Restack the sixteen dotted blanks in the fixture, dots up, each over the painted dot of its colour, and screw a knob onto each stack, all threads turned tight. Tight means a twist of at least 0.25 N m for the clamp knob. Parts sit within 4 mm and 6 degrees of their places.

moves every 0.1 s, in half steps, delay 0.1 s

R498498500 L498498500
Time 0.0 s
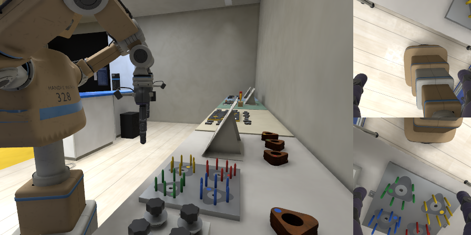C511 R474543407500600500488500599126t500426646i500574647e451453361 L467537484500600500512500401126t500575646i500426647e432453524

R498492500e508508499 L496492501
R496478501e517512493 L496480501e508494501
R496462499e523508490 L498462498e511486504
R498450498e521500493 L498450498e511476502
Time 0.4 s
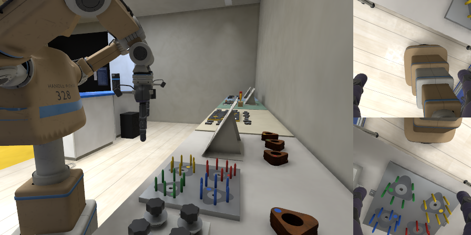C511 R474539408500600500488500599126t500426646i500574647e453454359 L467533484500600500512500401126t500575646i500426647e433451525

R498446500e518494499 L496444501e508470501
R498446500e514486502 L496446501e508468499
R496452501e509476503 L498452500e508472499
R496460501e505468503 L498460500e510478498
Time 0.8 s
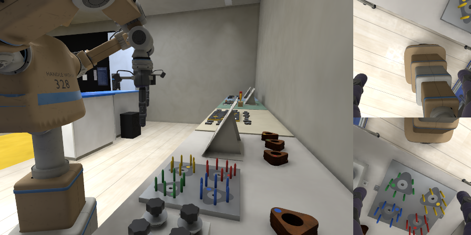C511 R474528407500600500488500599126t500426646i500574647e456451358 L467522484500600500512500401126t500575646i500426647e434444526

R496474501e505472503 L496474501e512486502
Le510498500
hold
hold
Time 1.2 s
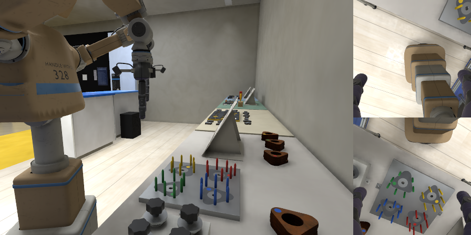C511 R474525408500600500488500599126t500426646i500574647e457447359 L467520484500600500512500401126t500575646i500426647e436443526

hold
hold
B500501499
B501503494
B502505487
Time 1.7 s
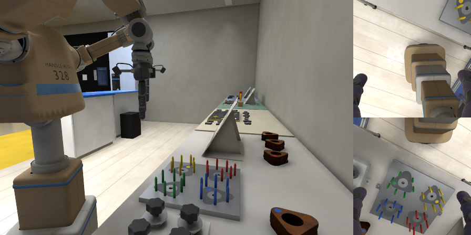C511 R474525407500600500488500599126t500426646i500574647e456447359 L467519484500600500512500401126t500575646i500426647e436443527

R498498500 B503509480
B504512473
B506516466
B507519459
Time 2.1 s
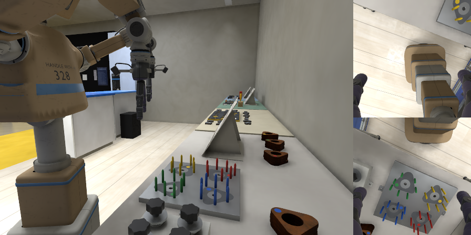C511 R473525405500600500495500600126t500426646i500574647e451447358 L471519482500600500505500400126t500575646i500426647e444443527

B508521452
B509524446
B510527441
B512529434
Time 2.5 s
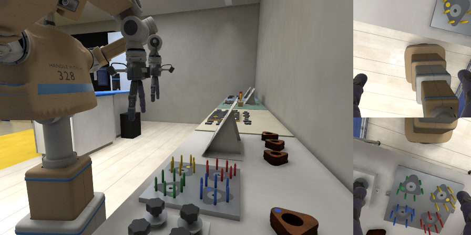C511 R470525401500600500509500600126t500426646i500574647e441447358 L479519478500600500491500400126t500575646i500426647e460443525

B513531429
B513533426
B514534424
B515536419
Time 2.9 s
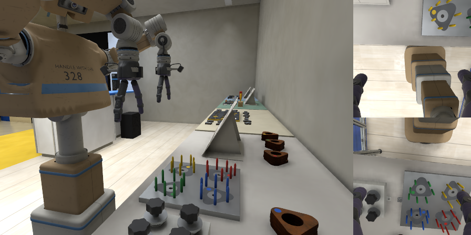C511 R465525396500600500530500595126t500426646i500574647e427447359 L490520469500600500470500405126t500575646i500426647e481443519

B515538416
B515538415
B516538415
L497498500 B516538414
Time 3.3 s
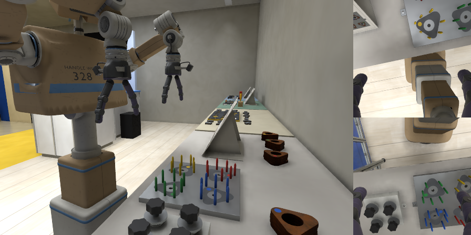C511 R458525392500600500552500585126t500426646i500574647e412447366 L500519457500600500448500415126t500575646i500426647e504443507

B517539412
B516538413
B515538415
B515537417
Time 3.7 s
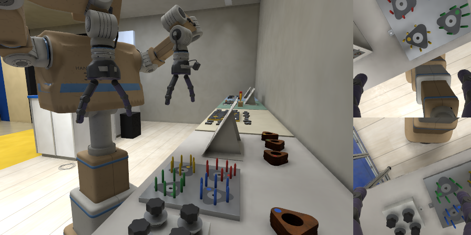C511 R449525389500600500572500569126t500426646i500574647e398447376 L506520441500600500428500431126t500575646i500426647e523443489

B515535421
B515535422
B513532428
B512530432
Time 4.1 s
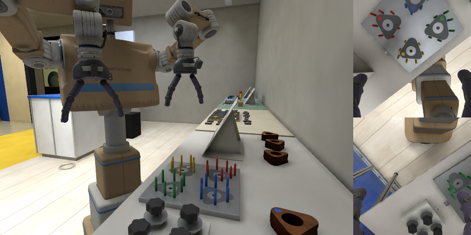C511 R441525389500600500586500550126t500426646i500574647e388447387 L509520426500600500414500450126t500575646i500426647e536443469

B511529436
B510526442
B509523448
B508521454
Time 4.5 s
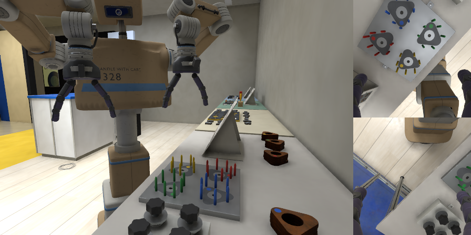C511 R435525390500600500594500534126t500426646i500574647e383447398 L508520414500600500406500466126t500575646i500426647e543443452

B507518461
B505515467
B504512473
B503508481
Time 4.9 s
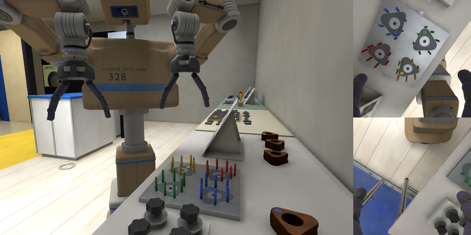C511 R431525391500600500597500523126t500426646i500574647e380447404 L507520407500600500403500477126t500575646i500426647e545443442

B502505488
hold
hold
L502498504t500499500i500501500
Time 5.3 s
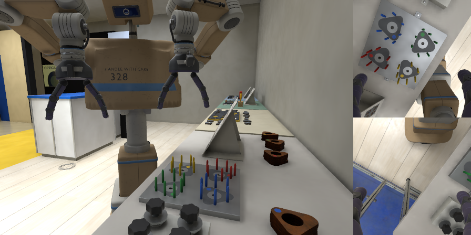C511 R430525392500600500598500520126t500426646i500574647e380447405 L506520405500600500402500480126t500575646i500426647e545443440

L523504510500492500500t500488500i500512500e517494511
L550510520500484500500e538486525
L579516530500474500500t500489500i500511500e557482540
L597520537500468500500t500493500i500503500e566482551
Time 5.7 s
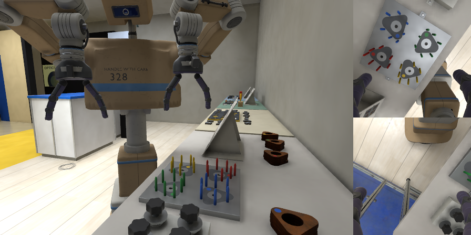C511 R430525392500600500598500520126t500426646i500574647e380447405 L513521407500600500404500472110t500564646i500437647e553440445

L603524540500464500500i500504500e573492557
L604524542500464500500t500501501i500508501e574510554
L604526542500462500500t500503500i500503500e572524553
L604528544500460500500t500501500i500501500
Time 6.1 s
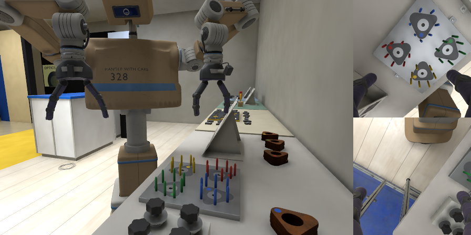C511 R430525392500600500598500520126t500426646i500574647e380447405 L535527415500600500415499448100t500560647i500443647e570441458

L598528545500462498500t500489500i500514500
L596530547500460498500t500497499i500499499
L598532549500458498500t500493500i500509500
L594532549502458498500t500504499i500492499
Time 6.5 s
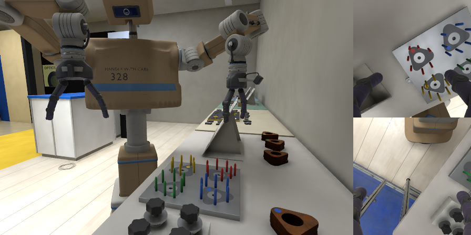C511 R430525392500600500598500520126t500426646i500574647e380447405 L557534425499600499434499425090t500555647i500449647e583449472

L592536549502456498500
L588538549500456498500
L584540552500454498500
L580542554500454498500
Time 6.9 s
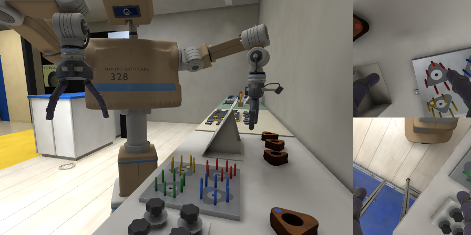C511 R431525392500600500598500520126t500426646i500574647e380447405 L577543435499600500461500408098t500558646i500443647e591459486

L576546554500452498500
L575550558500450498500
L569550559500450498500
L565552559500450498500
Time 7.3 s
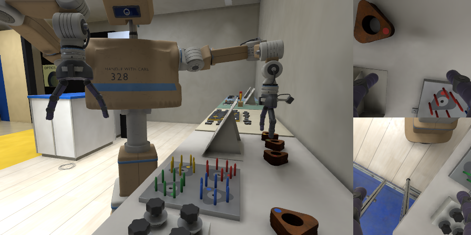C511 R430525392500600500598500520126t500426646i500574647e380447405 L593553446499600500495500400099t500558646i500443646e594469498

L559556562502448498500
L555556562500448498500
L545552557500450496500
L534548554500454496500
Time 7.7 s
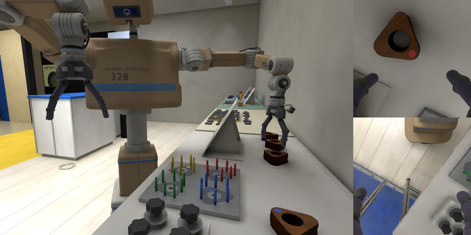C511 R430525392500600500598500520126t500426646i500574647e380447405 L606566459499600500533500405099t500558646i500443646e594476507

L523536542500464498500
L514522529500478498500
L505510514500488498500
hold
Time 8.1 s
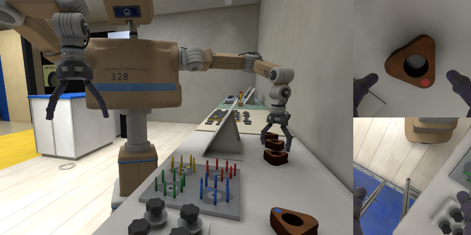C511 R430525392500600500598500520126t500426646i500574647e380447405 L611573466500600500553500415099t500558646i500443646e593478510

L498496502
hold
L498498502
L496510502500502500500
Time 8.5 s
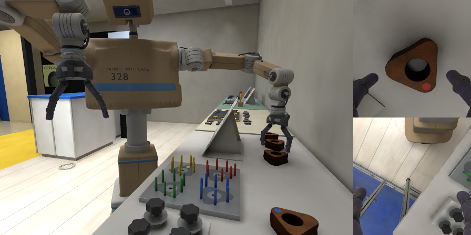C511 R430525392500600500598500520126t500426646i500574647e380447405 L611574467500600500554500416099t500558646i500443646e593478510

L494524504
L494528504
L496526502t500491500i500507500
L496516502t500486500i500513500
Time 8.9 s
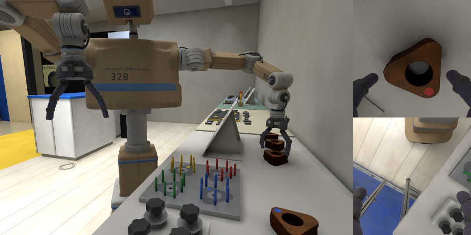C511 R430525392500600500598500520126t500426646i500574647e380447405 L611579467500600501554500416099t500558646i500443646e594478507

L496506502
Lt500499501i500504501
Lt500493501i500515501
Lt500484500i500526499
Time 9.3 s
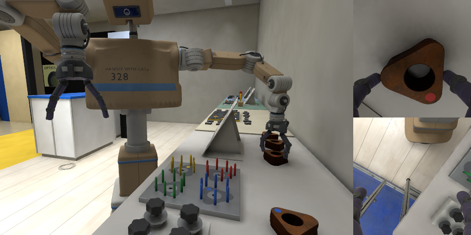C511 R430525392500600500598500520126t500426646i500574647e380447405 L611581467500600500554500416088t500552646i500448646e594478507

Lt500482499i500528498
L498494500t500479498i500529497
L496480494500496500500
L491466483500488500500i500530497
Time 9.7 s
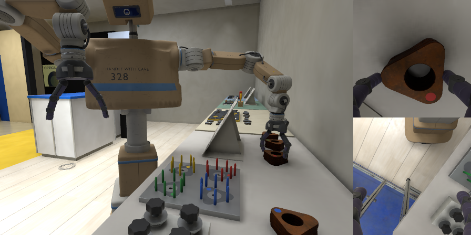C511 R431525392500600500598500520126t500426646i500574647e380447405 L611580466500600500555500416085t500551646i500449647e594478507

L477462458498474500500
Re506500500 L463466437500460500500e502492452
L454470425500450500500
L446476426500446500500
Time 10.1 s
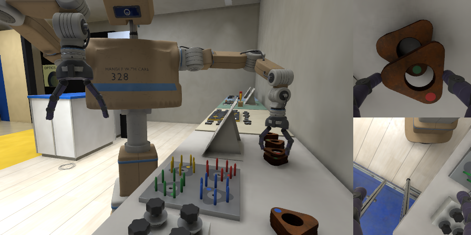C511 R430525392500600500598500520126t500426646i500574647e380447405 L604574455500600500575500434085t500551646i500449647e594476500

L444474424500442500500
L438476431500440500500
L433478437500440500500
L429480441500440500500
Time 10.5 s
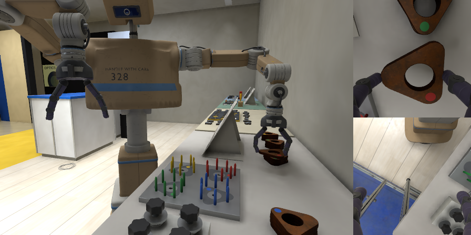C511 R430525392500600500598500520126t500426646i500574647e380447405 L592570439500600500596500471085t500551646i500449647e593475486

Re504500500 L426480446498440500500e483492437
Re502500500 L420482452498438500500e481490437
L419486460500438500500
L415490466500440500500
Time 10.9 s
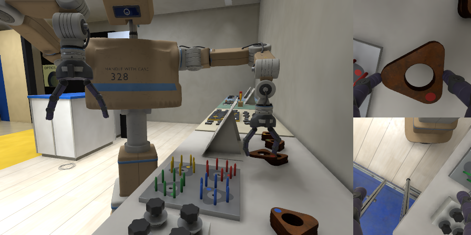C511 R430525392500600500598500520126t500426646i500574647e380447405 L576568428501600500599499515085t500551646i500449647e589473474

L411494471500440500500
L410498477500440500500
L404502483500438502500
L405504489498442502500
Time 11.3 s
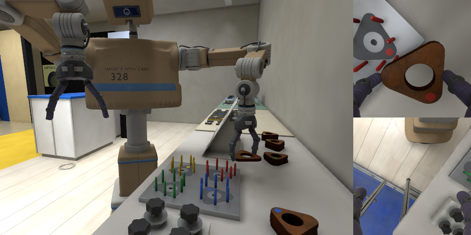C511 R430525392500600500598500520126t500426646i500574647e380447405 L557568423500600501583499556085t500551646i500449647e583475462

L409504495498448500500e464510447
L420502498500454500500e464508453
L440500501500464500500e471508464
L456500503500476502500e478500474
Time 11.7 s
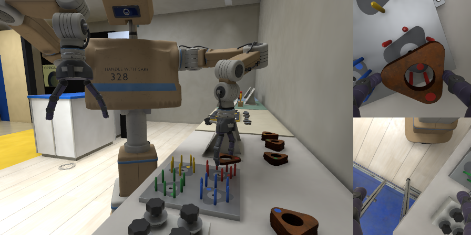C511 R430525392500600500598500520126t500426646i500574647e380447405 L541570422501600500560499580085t500551646i500449647e576478453

L478498504500488502500e487494483
L492494503
L498494502
hold
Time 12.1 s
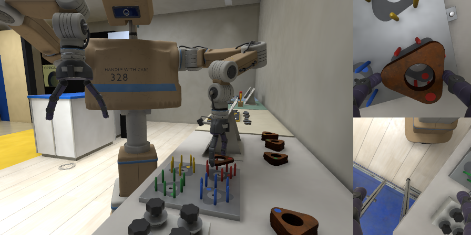C511 R430525392500600500598500520126t500426646i500574647e380447405 L538570422500600500555500583085t500551646i500449647e575477452

hold
hold
L496494502
L496492502
hold
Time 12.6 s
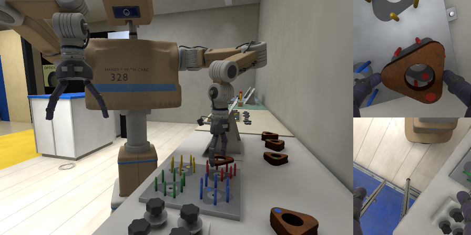C511 R430525392500600500598500520126t500426646i500574647e380447405 L538570422500600500556500583085t500551646i500449647e575477452

hold
hold
L500508504
L502522504
L502528504
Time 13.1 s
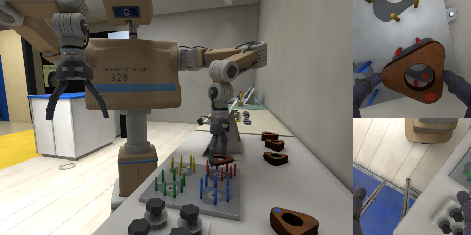C511 R430525392500600500598500520126t500426646i500574647e380447405 L538572422499600500556500583085t500551646i500449647e575478452

L498528502
L498528502
L498530502
L498528502
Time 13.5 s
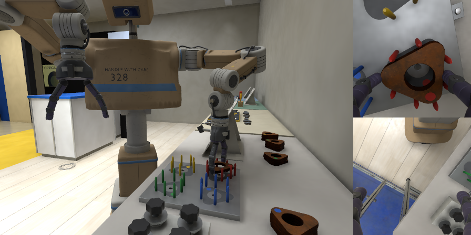C511 R430525392500600500598500520126t500426646i500574647e380447405 L538579422500600501556500583085t500551646i500449647e574483451

L498526502t500485500i500523499
L498516502t500495500i500508500
L498504502t500501500i500499500
Lt500503500i500496500
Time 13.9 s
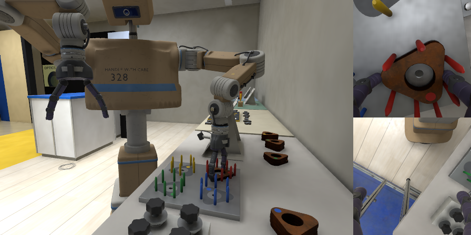C511 R430525392500600500598500520126t500426646i500574647e380447405 L538584422499600500556500583086t500552646i500449647e574486451

Lt500504500i500495500
Lt500507500i500493500
Lt500505500i500492500
Lt500502500i500493500
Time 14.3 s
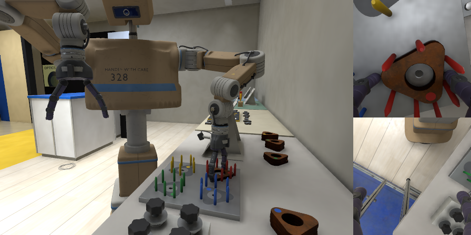C511 R430525392500600500598500520126t500426646i500574647e380447405 L538584422499600500556500583097t500558646i500444647e574486451

L498494502t500501500i500494500
L498474502500500498500
L498450502i500500499
L502434502i500503500
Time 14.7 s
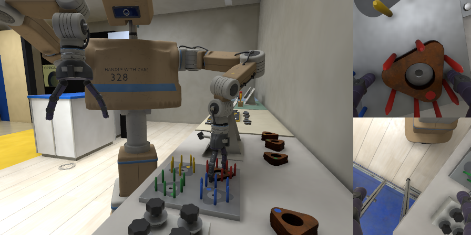C511 R430525392500600500598500520126t500426646i500574647e380447405 L538581422500600500556500583105t500559646i500437647e574483451

L512430501500504500500e511454507
L544446495502510500500
L575470490502518500500
L602484490500524500500i500501500
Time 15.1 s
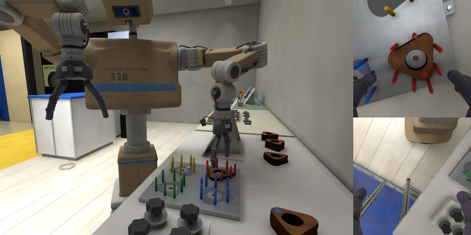C511 R430525392500600500598500520126t500426646i500574647e380447405 L544569421500600500560500580103t500560646i500440647e579475456

L612490495500528500500
L617492507500530498500
L614494517500532498500
L608498528500532498500e521492542
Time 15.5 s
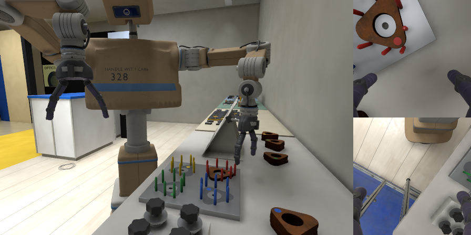C511 R431525392500600500598500520126t500426646i500574647e380447405 L568568421500600500575500566102t500560646i500441647e586474467

L603502538500532498500e519496543
L598506553498534498500e522500554
L589510565498534498500e521502559
L584512578500534498500
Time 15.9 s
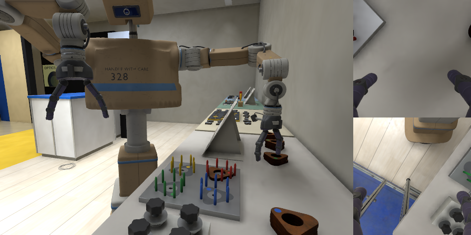C511 R430525392500600500598500520126t500426646i500574647e380447405 L591569430499600500588501547102t500560646i500441647e591473480

L573512583500532498500
L563516591500530498500
L558516596500528498500
L547514595500526498500
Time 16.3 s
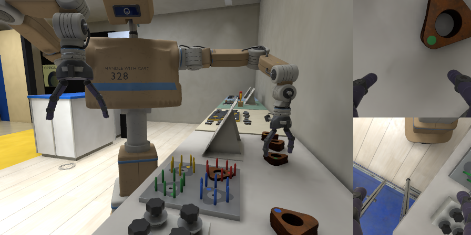C511 R430525392500600500598500520126t500426646i500574647e380447405 L606573448500600500597500525102t500560646i500441647e594475495

L535512586500522498500
L523508566500516498500
L514504547500512500500
L506500524
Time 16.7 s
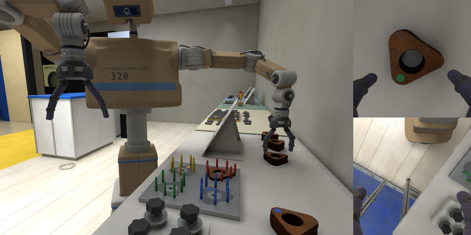C511 R430525392500600500598500520126t500426646i500574647e380447405 L614576464500600499599500511102t500560646i500441647e594477507

hold
L498496502502500498500
hold
hold
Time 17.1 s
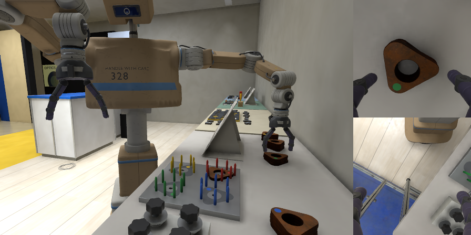C511 R430525392500600500598500520126t500426646i500574647e380447405 L614576465501600500600500509102t500560646i500441647e594477507

hold
hold
L496496500
hold
hold
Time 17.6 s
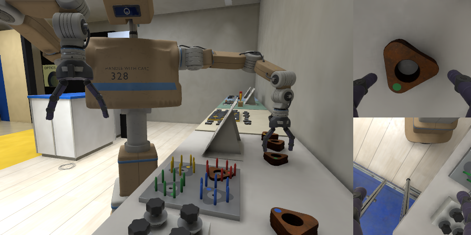C511 R430525392500600500598500520126t500426646i500574647e380447405 L614576465501600500600499509102t500560646i500441647e594477507

hold
L496510502
L498526502500498500500
L498530502
L498524502t500495500i500506500e501510484
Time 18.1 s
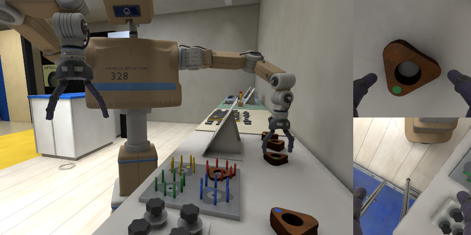C511 R430525392500600500598500520126t500426646i500574647e380447405 L614580465500600500599500510102t500560646i500441647e594478504

L496514502t500489500i500512500e499512490
L498506502498500500500t500489500i500512500
Lt500494500i500505500
Lt500501500i500506500
